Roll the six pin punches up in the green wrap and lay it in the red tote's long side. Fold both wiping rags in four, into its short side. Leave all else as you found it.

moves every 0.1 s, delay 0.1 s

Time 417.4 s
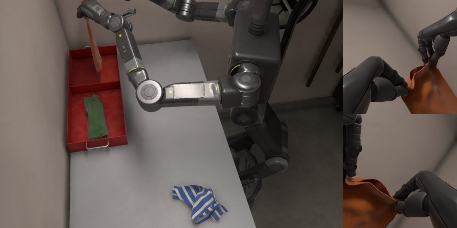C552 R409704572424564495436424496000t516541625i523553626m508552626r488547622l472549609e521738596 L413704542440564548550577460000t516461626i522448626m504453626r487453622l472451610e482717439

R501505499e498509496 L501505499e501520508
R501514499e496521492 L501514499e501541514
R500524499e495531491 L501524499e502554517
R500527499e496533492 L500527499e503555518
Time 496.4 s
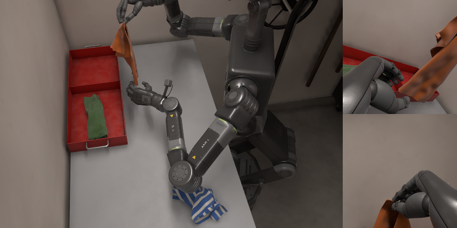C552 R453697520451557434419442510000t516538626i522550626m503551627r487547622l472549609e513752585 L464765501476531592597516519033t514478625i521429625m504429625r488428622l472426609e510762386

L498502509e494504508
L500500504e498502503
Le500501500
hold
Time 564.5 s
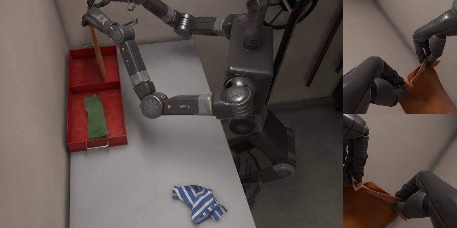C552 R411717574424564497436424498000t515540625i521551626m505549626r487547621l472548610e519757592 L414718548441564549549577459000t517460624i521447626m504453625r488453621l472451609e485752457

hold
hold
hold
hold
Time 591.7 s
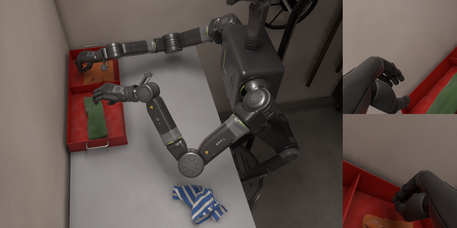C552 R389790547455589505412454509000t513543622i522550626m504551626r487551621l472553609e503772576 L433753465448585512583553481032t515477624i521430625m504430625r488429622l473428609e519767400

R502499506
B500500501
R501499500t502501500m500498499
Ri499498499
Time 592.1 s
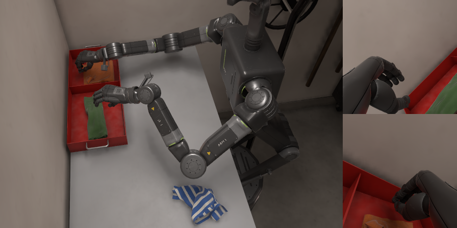C552 R389790547455589505411454509000t513543622i522550626m504551626r487551621l472553609e503772577 L434753463448585511583553482032t515477624i521430625m504430625r488429622l473428609e520767400

hold
Rt501502500
hold
hold
hold
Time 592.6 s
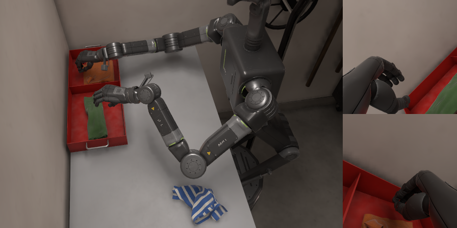C552 R389790548455589505412454509000t513543623i522551626m504551626r487551621l472553609e503772577 L434753464448585511583553482032t515477624i521430625m504430625r488429622l473428609e520767400

R508498509500497494500t501501500i500498500
R514498517500494489500t501496500i500503501m500504500r500505501l500505501
R518496523500492486500t501488501i501512502m500509501r500512500l499510501
R518498522499492485500t501483501i500514500m500514501r500517501l500513500
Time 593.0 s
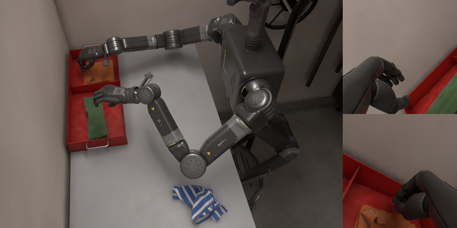C552 R394790553466594502406466503000t514539623i522554627m504554626r487556622l472557610e504769583 L434753464448585511583553482032t515477624i521430625m504430625r488429622l473428609e520767400

R517498521500492486500i500512500m500513500r500512499l500508499
R516501519500493487500t501493501i499508499m500509499r500507500l501507499
R515504517500493490500i499504499l501506500
R515506516500494491500i499502499r500501500
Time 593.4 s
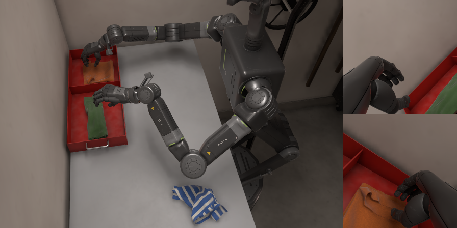C552 R401791561483598499402483494026t515526624i521567626m504567625r487568622l473568609e505765590 L434753464448585511583553482032t515477624i521430625m504430625r488429622l473428609e520767400

R514508515501494492500l500502500
R512509513501494492500
R509510509501496494500
R506510505
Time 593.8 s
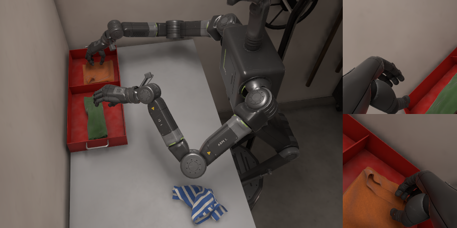C552 R406796566493600499401493486026t515526625i521568625m504568625r487568622l473570609e507763592 L434753464448585511583553482032t515477624i521430625m504430625r488429622l473428609e520767400

R503510501500500499500
R501509500500500499500
R501505499
hold
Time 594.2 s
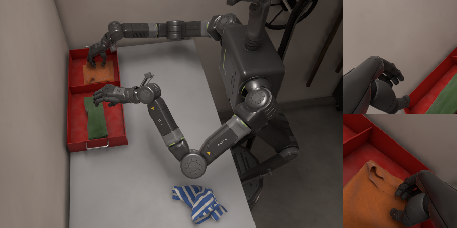C552 R406800567495600499401495486026t515526625i521568625m504568625r487568622l473570609e507764592 L434753464448585511583553482032t515477624i521430625m504430625r488429622l473428609e520767400

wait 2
R501499499
hold
R501499498
R501499498
hold
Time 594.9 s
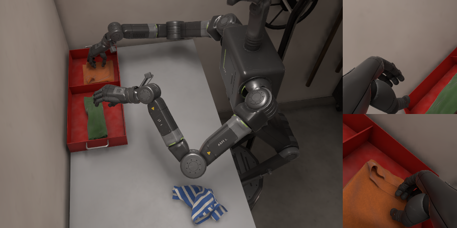C552 R406800567495600499401495486026t515526625i521568625m504568625r487568622l473570609e507765592 L434753464448585511583553482032t515477624i521430625m504430625r488429622l473428609e520767400

hold
R501498499
hold
R500499499
R498501498
R497502498
R498502498
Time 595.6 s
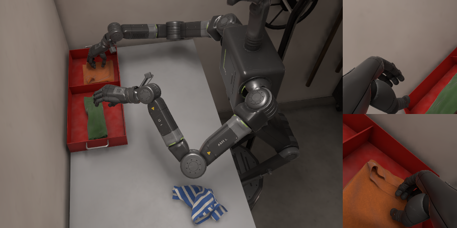C552 R405801566495600499401495486026t515526625i521568625m504568625r487568622l473570609e506765591 L434753464448585511583553482032t515477624i521430625m504430625r488429622l473428609e520767400

R499502499
R500502499
R501502499
R502502500
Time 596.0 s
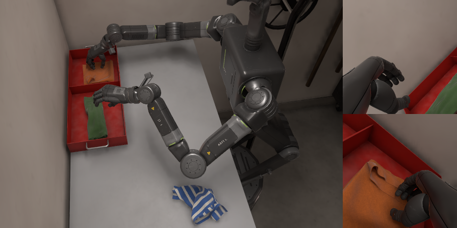C552 R404802566495600499401495486026t515526625i521568625m504568625r487568622l473570609e506765590 L434753464448585511583553482032t515477624i521430625m504430625r488429622l473428609e520767400

R502502500
R501500500
hold
hold
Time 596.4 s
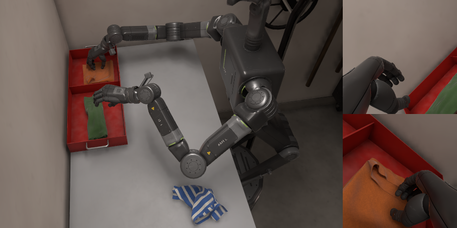C552 R405803566495600499401495486026t515526625i521568625m504568625r487568622l473570609e506765590 L434753464448585511583553482032t515477624i521430625m504430625r488429622l473428609e520767400

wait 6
R502499499
R501500499500500499500
R501500500
hold
hold
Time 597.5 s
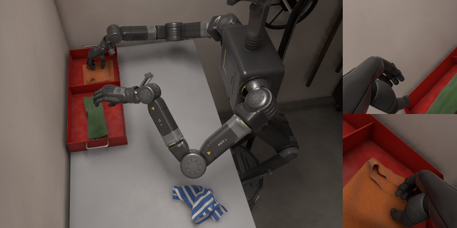C552 R405803566496600499401496486026t515526625i521568625m504568625r487568622l473570609e506765590 L434753464448585511583553482032t515477624i521430625m504430625r488429622l473428609e520767400

R500500499t500494499i500505500m500505500r500505500l500505500
Rt500487499i500511500m500510500r500510500l500510500
R499500498t500479499i500515500m500516500r500513500l500515500
R498499499t500479499i500512500m500516500r500512500
R498499499t500483499m501513500
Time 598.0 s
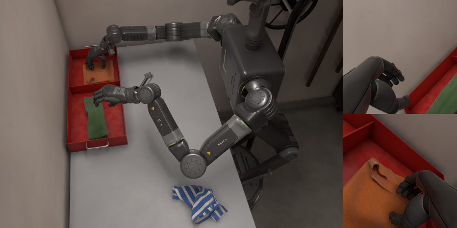C552 R404804566496600499401496486051t515513624i521580625m504580625r487579622l472583609e505765589 L434753464448585511583553482032t515477624i521430625m504430625r488429622l473428609e520767400

R498499499t500489499m501509500l500502500
R498499498501500500500t500498500i500498500m500502500r500499500l500499500
R497499498t501519501i500491500m500493500r500494500l500494500
R498499498t502537497i500483498m500487499
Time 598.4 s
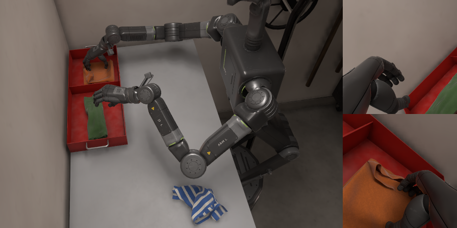C552 R403804566496600500401496486069t515501623i521583625m504589625r487584622l472585609e504764588 L434753464448585511583553482032t515477624i521430625m504430625r488429622l473428609e520767400

R498499499500500499500t503546491i500479496m500485498l500497500
R498499499t502532491i500483496m500486498r500494500l500495500
R498499499t501512497i500489498m500488499r500489500l500490500
R498499499t499494503i500496500m500492500r500487500l500487500
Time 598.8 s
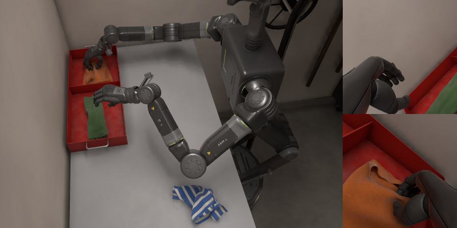C552 R401804566497600499401497486008t517544617i521563622m504571623r487576622l472578609e503764586 L434753464448585511583553482032t515477624i521430625m504430625r488429622l473428609e520767400

R499499499t499490505i500498501m500495501r500489500l500489500
Rt499490504i500499501r500492500l500492500
Rt499492503m500499501r500495500l500495500
Ri500501501m500499501r500495500l500496500
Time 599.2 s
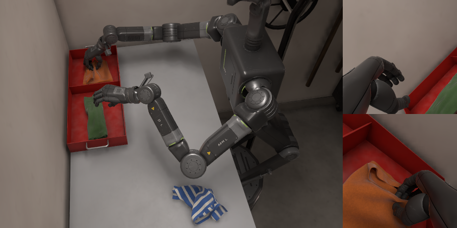C552 R401804566497600500401497486013t516534622i521560624m504565624r487563622l472565609e502763586 L434753464448585511583553482032t515477624i521430625m504430625r488429622l473428609e520767400

Rt499496501l500497500
hold
Rt500498501i500500501m500499501r500498500l500498500
Rt500498501
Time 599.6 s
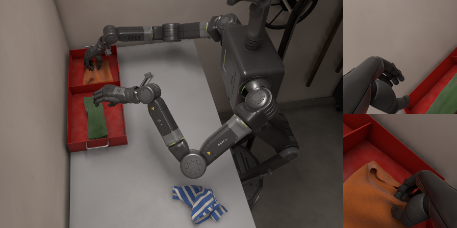C552 R401804566497600500401497486018t515529624i521561625m504564625r487559622l472560609e502763586 L434753464448585511583553482032t515477624i521430625m504430625r488429622l473428609e520767400

hold
Rt499500500i500499500m500499500r500498499l500498500
Rt500501500m500498500
Rr500498500
hold
Rr500499500
Rl500499500
Rl501500500
Rt500494500i500508501m500507500r500509501l499509502
R501499500t500485500i500519501m500516500r500521501l499521502
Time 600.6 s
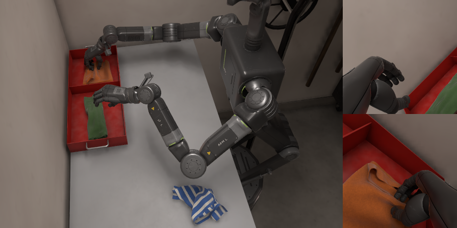C552 R401804566497600500401497486019t515528624i521561625m504563625r487558622l472560610e502763586 L434753464448585511583553482032t515477624i521430625m504430625r488429622l473428609e520767400

Rt500480500i500524500m500517500r501524500l500522500
R501498499t500483500i500521499m500519500l500515499
R501497499t500487500i500515499m500515500r500512499l501512498
Rt500492499i500507499m500512499
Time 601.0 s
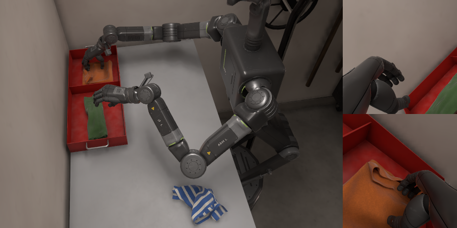C552 R401804566497600500401497486063t515508624i521587625m504585625r488582622l471583610e502763586 L434753464448585511583553482032t515477624i521430625m504430625r488429622l473428609e520767400

Rt500498499i500499500
Rt500502500m500499500
Rt500503501m500495501
Rt500503501
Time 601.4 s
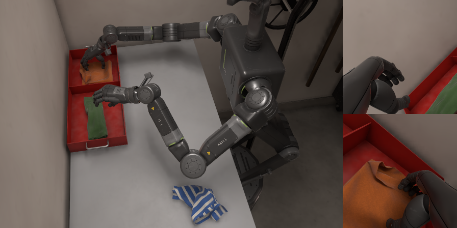C552 R401803566497600499401497486065t515507624i521586625m504589625r487586622l472588610e502763586 L434753464448585511583553482032t515477624i521430625m504430625r488429622l473428609e520767400

hold
hold
hold
hold
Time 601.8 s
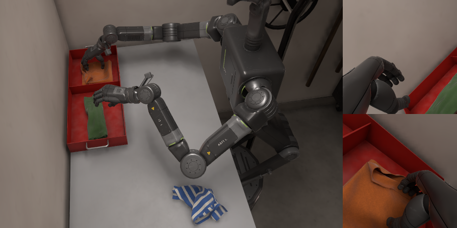C552 R401803566497600499401497486062t515508625i521586625m504586625r487586622l472588610e502763586 L434753464448585511583553482032t515477624i521430625m504430625r488429622l473428609e520767400

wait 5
R500498499t500497500i500502501m500502500r500503500l500503499
R499498499t500491500i500508501m500508500r500509500l500507497
R498499498t500486500i500513500m500513500r500513500l500511495
R498499498t500483499i500515499m500517500r500515500l500512494
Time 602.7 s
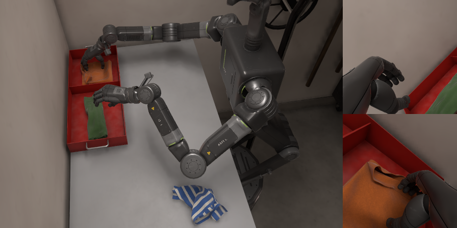C552 R400803566497600499401497486073t515503625i521591626m504591625r487592622l472592608e502763585 L434753464448585511583553482032t515477624i521430625m504430625r488429622l473428609e520767400

R498498499t500488498i500512498m500513500r500509500l500510495
R498498499500500499500m500510499r500507500
R498498499t500497499r500504500
R497498498m500501500
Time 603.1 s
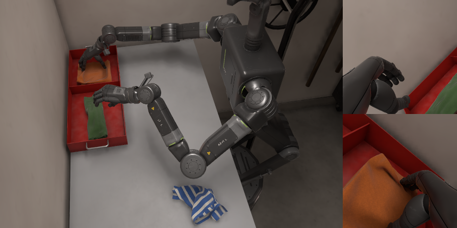C552 R399803566498600499401498486096t515489623i521603625m504607625r487605622l472604602e500762583 L434753464448585511583553482032t515477624i521430625m504430625r488429622l473428609e520767400

R498499499
R498498498
R498498499
R497498499
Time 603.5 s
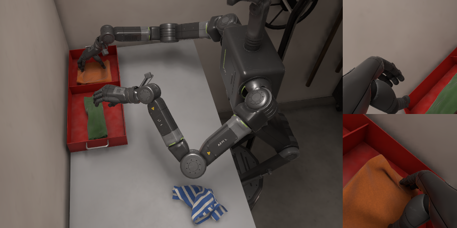C552 R397803565498600499401498486096t515487623i521602625m504607625r487607622l472604602e499761582 L434753464448585511583553482032t515477624i521430625m504430625r488429622l473428609e520767400

R498499499
R498499498
R498498498
R498498499
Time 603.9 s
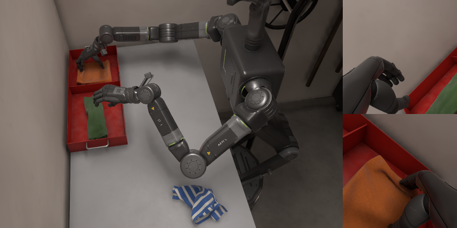C552 R396803565498600499401498486096t515487623i521602625m504607625r487607622l472604602e498760580 L434753464448585511583553482032t515477624i521430625m504430625r488429622l473428609e520767400

R499498500501500500500
hold
hold
R502499499
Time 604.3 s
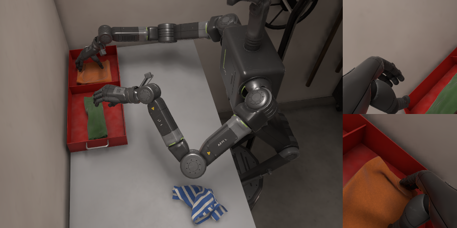C552 R395803565498600500401498486096t515487623i521602625m504607625r487607622l472604602e497759580 L434753464448585511583553482032t515477624i521430625m504430625r488429622l473428609e520767400

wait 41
R501496499
R501493499
R502491500499500501500
R502491500499500502500
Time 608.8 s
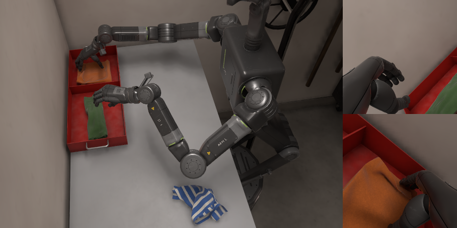C552 R395802565498600500401498486096t515487623i521602625m504607625r487607622l472604602e497759580 L434753464448585511583553482032t515477624i521430625m504430625r488429622l473428609e520767400

R502492500
R502492499500500501500
R502492499500500501500
R502492499500500502500
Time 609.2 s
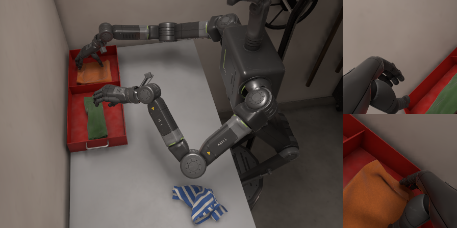C552 R396799565496600499401496486096t515487623i521602625m504607625r487607622l472604602e498759582 L434753464448585511583553482032t515477624i521430625m504430625r488429622l473428609e520767400

hold
hold
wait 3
R501498499
hold
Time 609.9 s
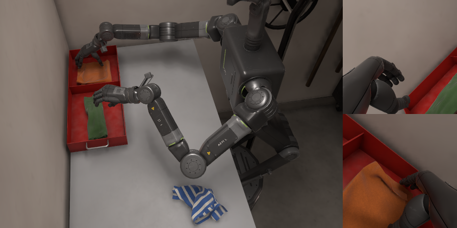C552 R396798565495600499401495486096t515487623i521602625m504607625r487607622l472604602e499760582 L434753464448585511583553482032t515477624i521430625m504430625r488429622l473428609e520767400

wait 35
R509498501501500497500
R517498502501500495500
R521499503501500494500
R521500503501500494500
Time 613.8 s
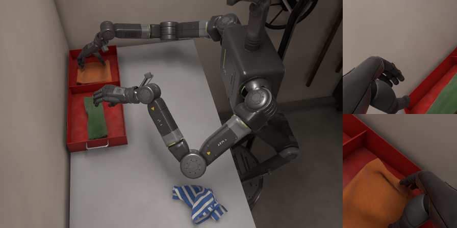C552 R401798566500600500401500486096t515487623i521602625m504607625r487607622l472604602e500761585 L434753464448585511583553482032t515477624i521430625m504430625r488429622l473428609e520767400

R518501503501500495500
R514503501500500496500
R511506501
R507506500e504501505
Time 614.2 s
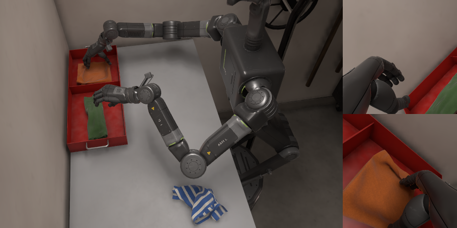C552 R407800567506600500401506486096t515487623i521602625m504607625r487607622l472604602e503762588 L434753464448585511583553482032t515477624i521430625m504430625r488429622l473428609e520767400

R501505499
R496502499
R493501498500500501500
R491499497
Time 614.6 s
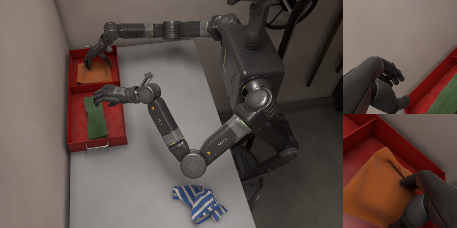C552 R405802567506600500401506486096t515487623i521602625m504607625r487607622l472604602e502761588 L434753464448585511583553482032t515477624i521430625m504430625r488429622l473428609e520767400

R491499497500500502500
R491499498
R491500498500500502500
R491498497
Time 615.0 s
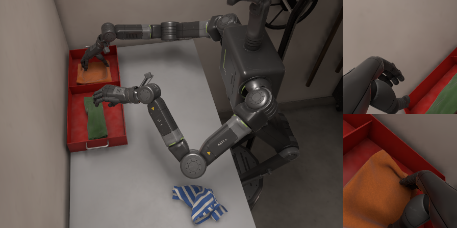C552 R401802566504600500401504486096t515487623i521602625m504607625r487607622l472604602e500760584 L434753464448585511583553482032t515477624i521430625m504430625r488429622l473428609e520767400

R492499498
R492499497500500502500
R492499498
R492498498500500502500
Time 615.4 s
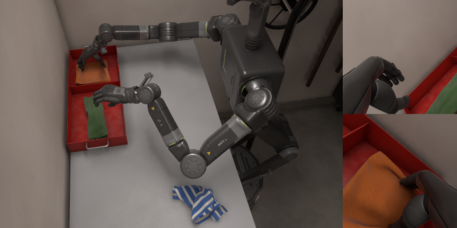C552 R397802566502600500401502486096t515487623i521602625m504607625r487607622l472604602e497759581 L434753464448585511583553482032t515477624i521430625m504430625r488429622l473428609e520767400

R493498498
R493497498500500502500
R495493498500500503500t500501500
R498490498499500505500
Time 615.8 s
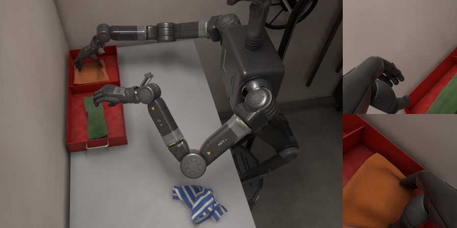C552 R394802565499600500401499486096t515488623i521602625m504607625r487607622l472604602e496757578 L434753464448585511583553482032t515477624i521430625m504430625r488429622l473428609e520767400

R500487500499500505500
R501488500499500505500
R501491500t500499500
R501496499
